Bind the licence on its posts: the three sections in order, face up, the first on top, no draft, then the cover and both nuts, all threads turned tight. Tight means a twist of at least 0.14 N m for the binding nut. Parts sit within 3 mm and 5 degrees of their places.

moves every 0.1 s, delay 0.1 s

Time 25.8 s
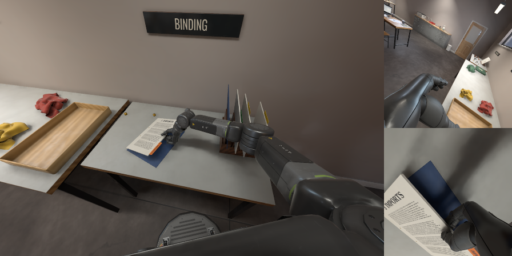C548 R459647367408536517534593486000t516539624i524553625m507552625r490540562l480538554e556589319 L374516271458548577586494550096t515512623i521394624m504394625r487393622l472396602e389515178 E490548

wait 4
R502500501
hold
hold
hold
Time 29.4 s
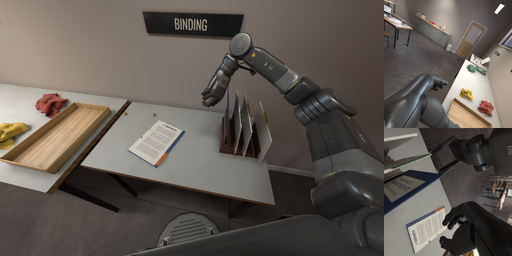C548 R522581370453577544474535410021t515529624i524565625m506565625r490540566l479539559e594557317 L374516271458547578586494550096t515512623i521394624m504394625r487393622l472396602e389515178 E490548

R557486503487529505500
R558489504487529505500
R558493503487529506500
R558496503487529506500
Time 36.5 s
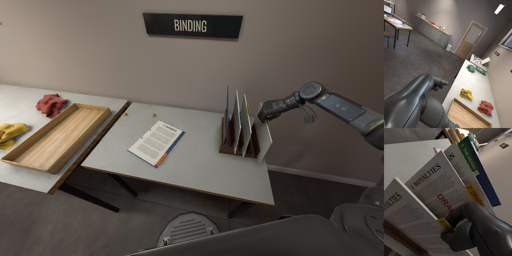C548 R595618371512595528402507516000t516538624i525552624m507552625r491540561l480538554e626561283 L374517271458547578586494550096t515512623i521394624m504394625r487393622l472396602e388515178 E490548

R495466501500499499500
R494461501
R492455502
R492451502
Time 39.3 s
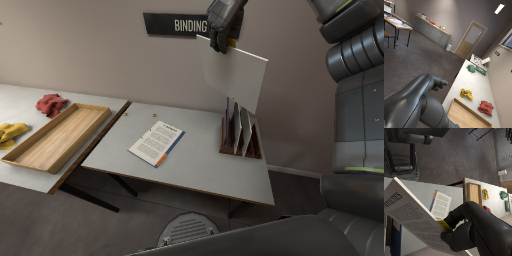C548 R518533361511588547428540443000t517538624i525552624m507551625r491540561l480538554e577521318 L374517271458548577586494550096t515512623i521394624m504394625r487393622l472396602e389515178 E490548

R447521491507475494500
R448525492508474494500
R451529493509472494500
R454532494510471495500
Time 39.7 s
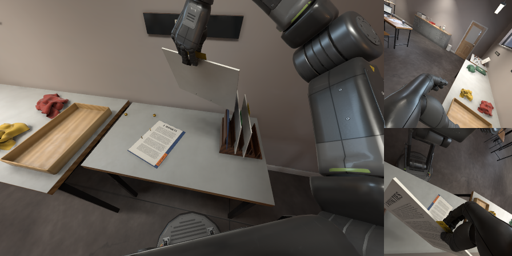C548 R496542358500582557454551427000t517538624i525552624m506551624r491540561l480538554e564523322 L374517271458548577586494550096t515512623i521394624m504394625r487393622l472396602e389515178 E490548

R458536495510470495500
R462539497511470496500
R468542498511469497500
R472545500512469499500
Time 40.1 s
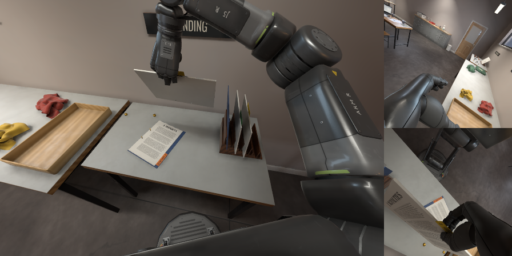C548 R479556357481574564489563424000t517538624i525552624m506551624r491540561l480538554e556530325 L374517271458548577586494550096t515512623i521394624m504394625r487393622l472396602e389515178 E490548

R478548502511470500500
R482550504511470501500e500536507
R487553506511470502500e505539506
R490555507512470503500e512538503
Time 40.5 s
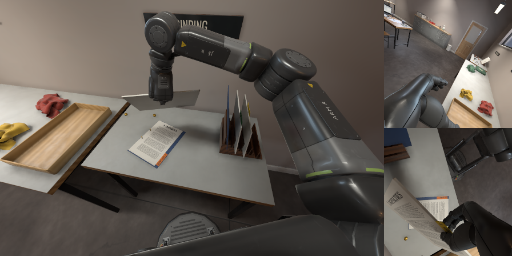C548 R469576358454565561519574435000t517538624i525552624m506551624r491540561l480538554e556543327 L375517271458548577586494550096t515512623i521394624m504394625r487393622l472396602e389515178 E490548

R493558509511470504500
R495558510510471505500
R497558511509473506500
R498559512509475506500
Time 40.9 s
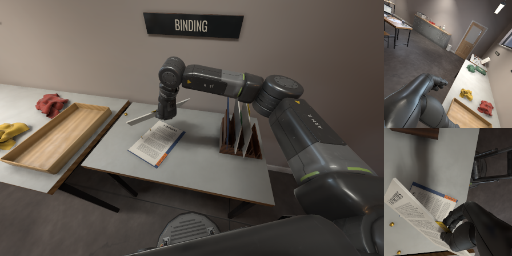C548 R464598361429554546536583458000t517538624i525552624m506551624r491540561l480538554e561558327 L374517271458548577586494550096t515512623i521394624m504394625r487393622l472396602e389515178 E490548

R498556512507478506500
R498551512506481505500
R498543510505485505500
R496536508504488504500
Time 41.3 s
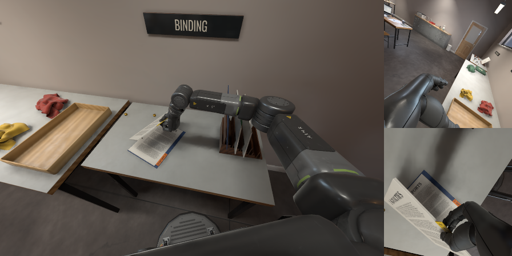C548 R462620364415545527540589476000t517538624i525552624m506551624r491540561l480538554e562571325 L374517271458548577586494550096t515512623i521394624m504394625r487393622l472396602e389515178 E490548

R496527506503491504500
R496520505502494503500
R498510503501497502500
hold
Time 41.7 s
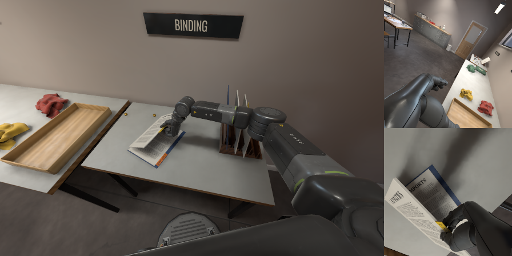C548 R460630366411541519538591483000t517538624i525552624m506551624r491540561l480538554e560577323 L374517271458548577586494550096t515512623i521394624m504394625r487393622l472396602e389515178 E490548

hold
hold
hold
hold
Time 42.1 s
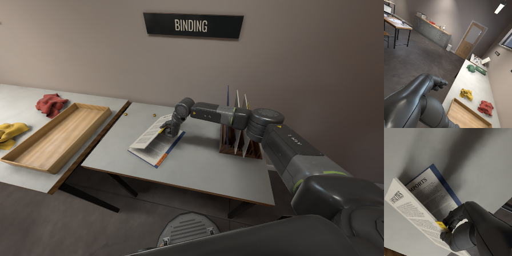C548 R460631367411541518538591483000t517537624i525552624m506551624r491540561l480538554e560577324 L374517271458548577586494550096t515512623i521394624m504394625r487393622l472396602e389515178 E490548

R503499499
hold
hold
hold
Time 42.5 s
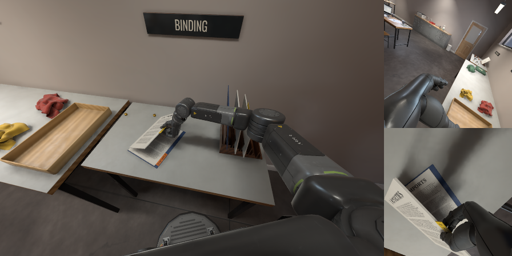C548 R461631366411541519538591483000t517537624i525552624m506551624r491540561l480538554e560577323 L374517271458548577586494550096t515512623i521394624m504394625r487393622l472396602e389515178 E490548

R494501502500499502500
R488504503499499502500
R487507502
R491508501499500501500
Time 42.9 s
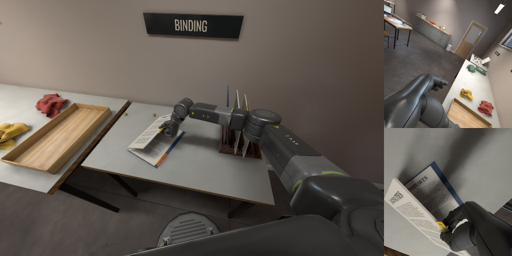C548 R457632367410540517537591483000t517537624i525552624m506551624r491540561l480538554e556578323 L374517271458548577586494550096t515512623i521394624m504394625r487393622l472396602e389515178 E490548

R497508499
R501506498
R503504498
R504502501
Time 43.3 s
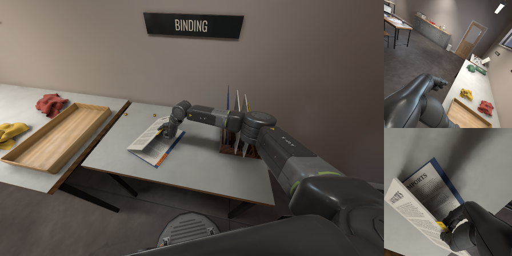C548 R456635367410540517537591482000t517538624i525552624m506551624r491540561l480538554e555580323 L375517271458547577586494550096t515512623i521394624m504394625r487393622l472396602e389515178 E490548

R504501503
R505501505
R505500505
R504500505
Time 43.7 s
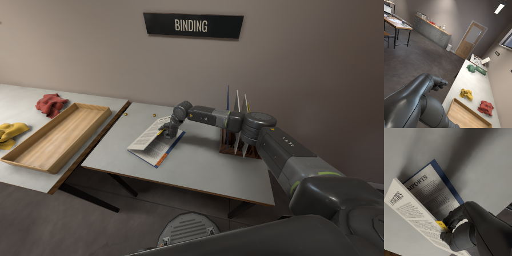C548 R457636368410540517537591482000t517538624i525552624m506551624r491540561l480538554e556580323 L374517271458548577586494550096t515512623i521394624m504394625r487393622l472396602e389515178 E490548

R502501502
R499501498
R498501494
R498500494
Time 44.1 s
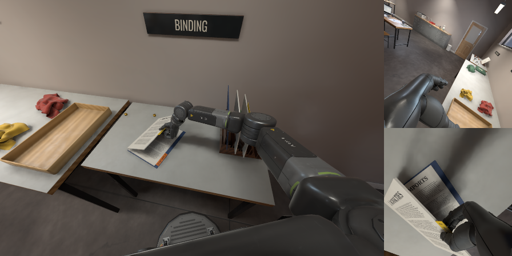C548 R457637367410540517537591482000t517538624i525552624m506551624r491540561l480538554e555581322 L374517271458548577586494550096t515512623i521394624m504394625r487393622l472396602e389515178 E490548

R501501497
R503502500
R505506500500500501500
R506509499501500502500
